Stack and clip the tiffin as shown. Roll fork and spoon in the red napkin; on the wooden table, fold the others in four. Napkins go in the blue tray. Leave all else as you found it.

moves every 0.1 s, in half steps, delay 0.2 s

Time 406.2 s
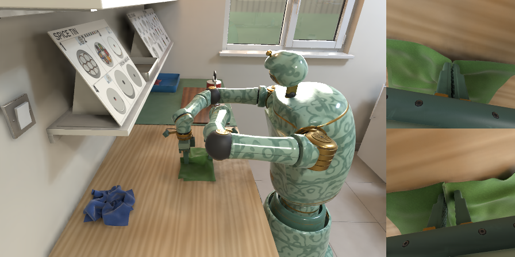C528 R495673484509600500503500600008e525613548 L521665483486599500498500400002e522602411

hold
R502498500500500500506
hold
R500498500500500500497
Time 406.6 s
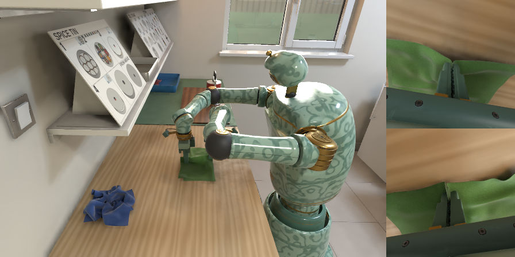C528 R495673484509600500503500600004e525613548 L521665483486599500498500400002e522602411

hold
hold
hold
hold
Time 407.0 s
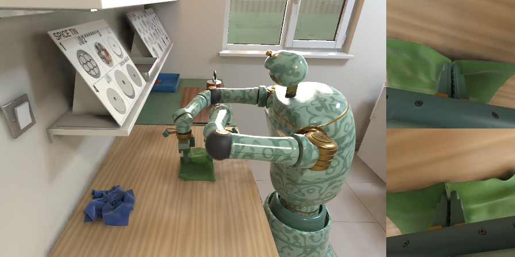C528 R495673484509600500503500600003e525613548 L521665483486599500498500400002e522602411

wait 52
R500494500
R500490500 L502498500
R500482498 L502494500
R502474498 L502492500
R502466496 L502488498
R502462496 L500484494
